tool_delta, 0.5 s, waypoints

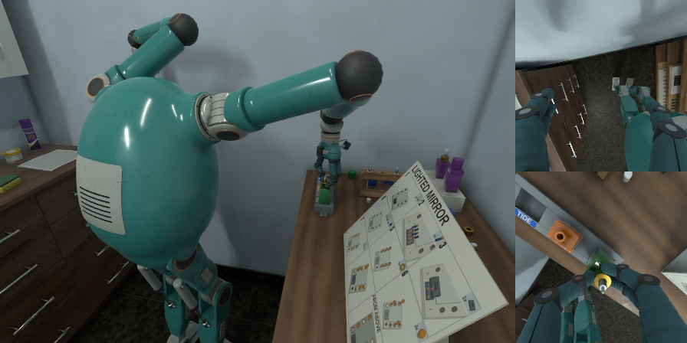R 223 454 829, 0 100 -1, 46 -1 -89, 12, tips 0 -16 144, 12 9 144, -12 18 147. L -464 240 1186, 0 100 0, 88 0 -48, 126, tips 0 75 145, 12 -74 147, -12 -74 147. Base. Camera 559, -1 45 90, 100 3 0

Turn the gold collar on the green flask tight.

R500500500500500513488t500519491i500495498m500477490 L500500500 B500500500
